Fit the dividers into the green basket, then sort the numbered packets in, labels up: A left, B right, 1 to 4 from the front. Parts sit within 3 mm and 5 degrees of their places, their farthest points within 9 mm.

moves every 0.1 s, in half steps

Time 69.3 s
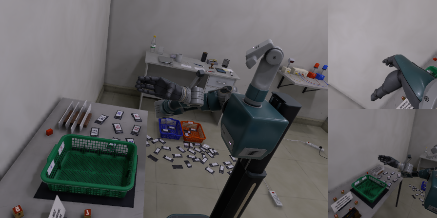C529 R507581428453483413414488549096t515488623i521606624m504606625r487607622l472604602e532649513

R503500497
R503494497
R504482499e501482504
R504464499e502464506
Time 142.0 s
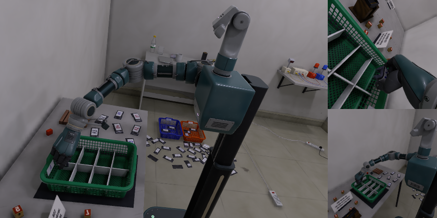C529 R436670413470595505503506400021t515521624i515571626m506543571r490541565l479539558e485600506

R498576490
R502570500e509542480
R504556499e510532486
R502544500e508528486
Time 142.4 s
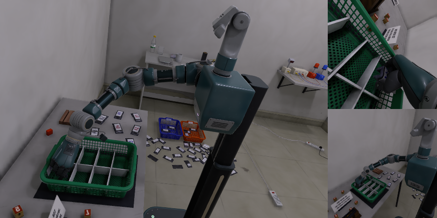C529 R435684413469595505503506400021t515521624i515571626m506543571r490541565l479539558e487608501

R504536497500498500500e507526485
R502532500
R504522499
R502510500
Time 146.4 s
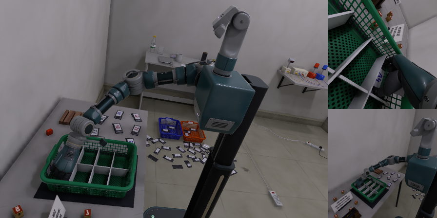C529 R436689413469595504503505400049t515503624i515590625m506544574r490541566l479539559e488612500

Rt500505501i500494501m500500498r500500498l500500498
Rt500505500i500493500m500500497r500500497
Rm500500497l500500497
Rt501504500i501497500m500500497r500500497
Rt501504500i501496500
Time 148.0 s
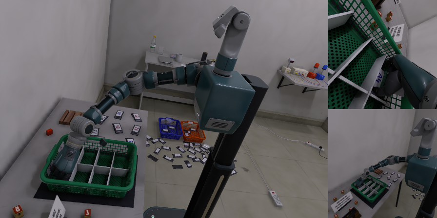C529 R436689413469595504503505400045t514505624i515586625m506544572r490541564l479539558e488612500

R505502493
hold
hold
R503502495
R503502493498500500500
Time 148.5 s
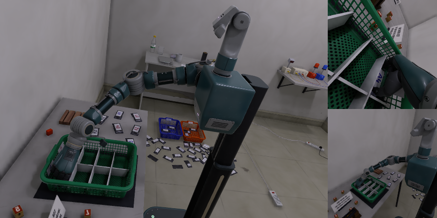C529 R436689412469595504503505400045t514504624i515585625m506544573r490541565l478539559e488612499

hold
hold
hold
R504478497
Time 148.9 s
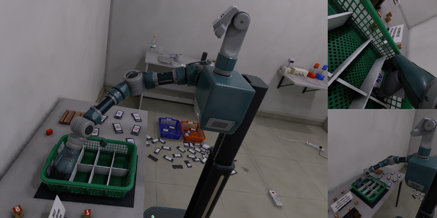C529 R436689412469595504502505400046t514504624i515585625m506544573r490541565l478539559e488613499

R504454497
R502424498i500503500e487454518
R503408504t500499500i500504500m500500501r500500501l500500501e486442523
R509400519500498500500e489440541
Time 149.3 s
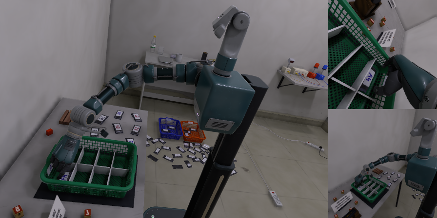C529 R436674412469595503503504400044t515506624i515587625m506544574r490541565l478539559e486604503

R515410542500496500500e494446562
R526440571498494500500
R534472592500490498500
R538492603500490498500
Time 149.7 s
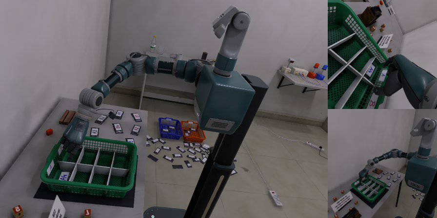C529 R441663427469595501508504400045t515505624i515588625m506544574r490541566l478539560e486596519

R538498605498490498500e532498606
R540500605498488498500
R540500603500488498500
R540502601500488498500
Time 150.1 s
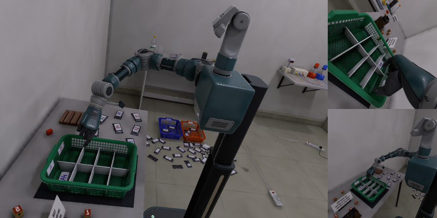C529 R449663449469595497516502401045t515505624i515588625m506544574r490541566l478539560e494596541

R538500601500490498500
R538500603500490498500e561498585
R538500603500490498500
R538498603500488498500
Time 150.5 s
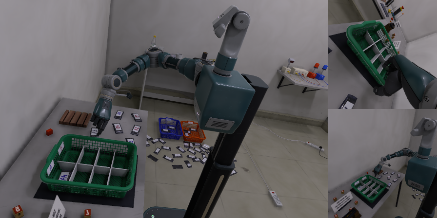C529 R456663471470595494523501403045t515505624i515588625m506544574r490541566l478539560e507596558

R538500603500488498500
R538500603500490498500
R538500601500490498500
R538502601500490498500e574488550
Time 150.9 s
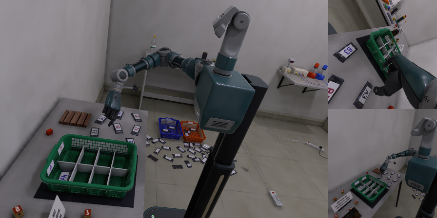C529 R464663492471595491531500405045t515505624i515588625m506544574r490541566l478539560e522596572

R535510599498490498500
R534528594498490498500
R531546584500492498500
R525566565
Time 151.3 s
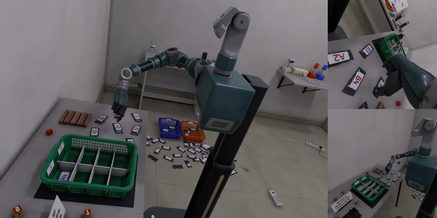C529 R470669511472595488536499407045t515505624i515588625m506544574r490541566l478539560e535596579

R518574548502498500500
R513566530
R509546519
R505524507
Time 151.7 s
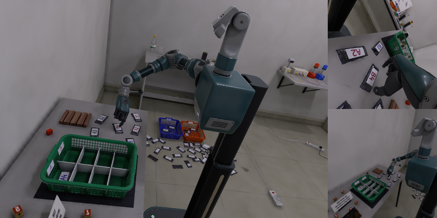C529 R472682517472595488537499407045t515505624i515588625m506544574r490541566l478539560e537599579

R504508499
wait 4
R502498498
hold
hold
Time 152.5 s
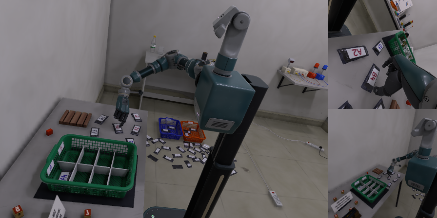C529 R472682517472595489537500407045t515505624i515588625m506544574r490541566l478539560e537599579

R502508498t500496500i500505500
R499518496498500500500t500490500i500510500
R499524496t500486500i500514500e489506494
R500524498t500487499i500513498
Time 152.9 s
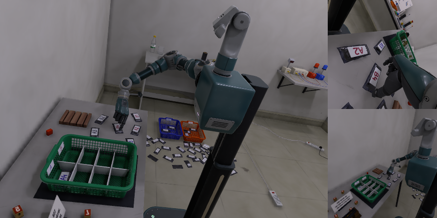C529 R472686517472595488537499407064t515493624i515601625m506544574r490541566l478539560e536600578

R502522498
R504522497
R502520498
R502518498
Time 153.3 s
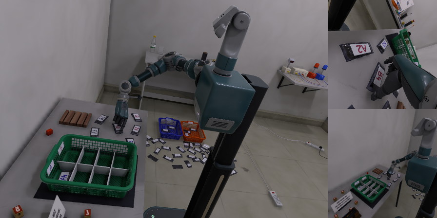C529 R472691517472595488537499407071t515488623i515606623m506544574r490541566l478539560e534602577

R502510498
hold
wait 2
R502500500
hold
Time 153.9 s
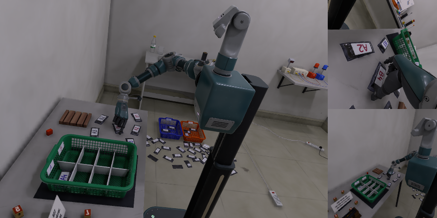C529 R472692517472595488537499407071t515488623i515606623m506544574r490541566l478539560e534603577

hold
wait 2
Rt500508501i500490502
Rt500513501i500484502
Rt500515501i500484501
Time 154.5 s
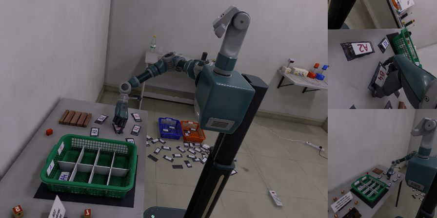C529 R472692517472595488537499407057t515497624i515595625m506544574r490541566l478539560e534603577

Rt500505501i500498501
Rt500505501i500497501m500500499r500500499l501500499
Ri500497501m500500497r500500498l501500498
Rt501504500i501493500r500500497l501500497
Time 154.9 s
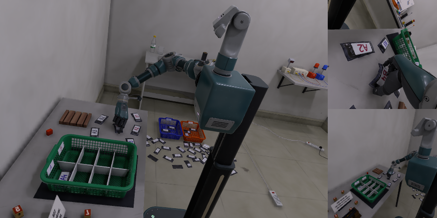C529 R472692517472595488537499407050t515502625i515591626m506544572r490541564l479539558e534603577

R502500498m500500497r500500497
Rt500505500i501495500m500500498l500501498
R502498498t500508500i500494500m500500498r499501498
Rt500510500i500493500m500500498l500501498
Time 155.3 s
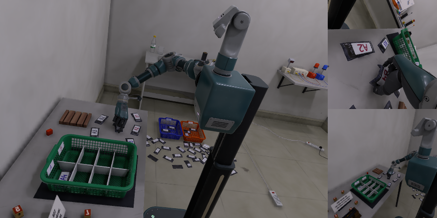C529 R472692517472595488537499407042t515507625i515584626m506544569r490541561l479540556e534603577

R502496498t501510500i500492500m500500498r500501498
Rt501511499i501490499m500500498r500501498l500500498
R502494498t501512498i501487498m500500498r500501498
Rt500514498i501486498m500501498r500501498l500500498
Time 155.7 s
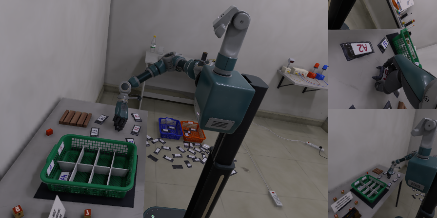C529 R472691517472595488537499407024t516519624i516573625m506544566r490542559l478540554e534603577

Rt500511498i500489498m500501497r500501498l500501498
R502496498t500506499i500494499r500501498
Rt499501500i499499500
Rt499499501i499501500m500499501r500499501l501500501
